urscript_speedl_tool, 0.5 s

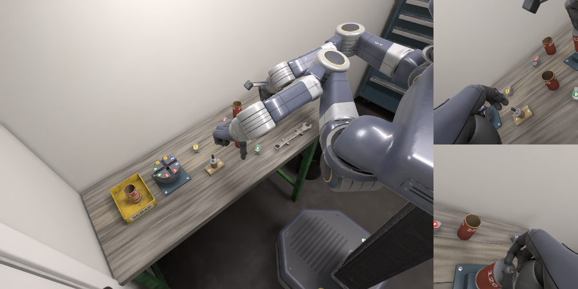R 132 670 772, -1 100 0, -13 0 99, 5, tips 11 33 107, 18 61 109, 7 45 62, -10 43 56, -22 42 51. L -2 584 481, 0 100 0, 58 0 -82, 79, tips 14 1 124, 23 -94 126, 6 -94 126, -10 -40 66, -22 -39 59. Base. Camera 800, -7 76 64, 100 9 0

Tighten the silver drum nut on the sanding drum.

speedl(in_tool([-0.001, -0.001, -0.002, 0.00, 0.00, 0.01]), a=5) # right
rq_move(234) # right
set_thumb([-0.017, -0.048, 0.027]) # right
set_index([-0.011, 0.046, 0.030]) # right
set_middle([0.000, 0.000, 0.000]) # right
set_ring([0.000, 0.000, 0.000]) # right
set_little([0.000, 0.000, 0.000]) # right
speedl(in_tool([0.000, 0.000, 0.000, 0.00, 0.00, 0.00]), a=5) # left
rq_move(45) # left
set_thumb([0.000, 0.000, 0.000]) # left
set_index([0.000, 0.000, 0.000]) # left
set_middle([0.000, 0.000, 0.000]) # left
set_ring([0.000, 0.000, 0.000]) # left
set_little([0.000, 0.000, 0.000]) # left
set_base([0.000, 0.000, 0.000])
